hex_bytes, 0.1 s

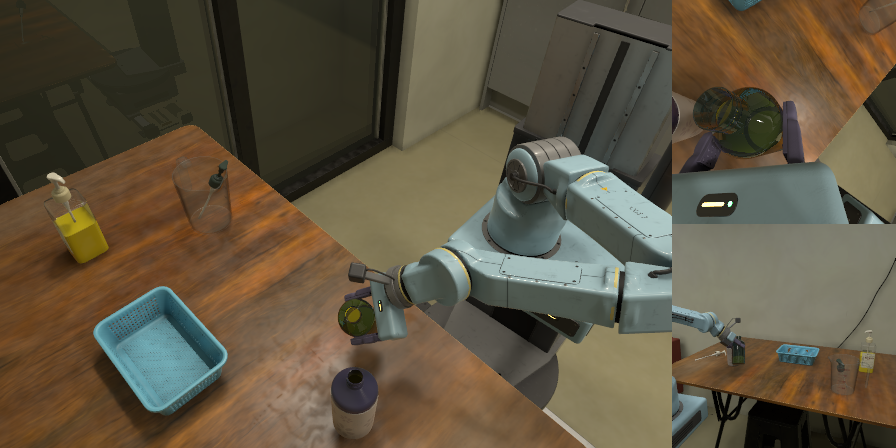R 29 715 529, -75 63 20, -14 -44 89, 62. Base. Camera 863, 0 71 71, 100 0 0

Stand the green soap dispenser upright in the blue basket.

82C7EF7F481A7D9727467800800800
